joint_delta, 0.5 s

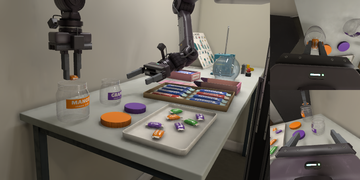R joints 37 56 -122 101 58 2 -130, 378 -131 85, 75 61 -25, 63 -78 0, 110. L joints 85 15 -108 62 -70 4 96, 569 103 134, 0 0 -100, -69 -73 0, 23. Torso joints 846. Base. Camera 364 770 265, 3 -97 -24, -100 -4 3

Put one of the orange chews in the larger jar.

R498498500496501501501500 L431452456403571503471498 T502 B500500500
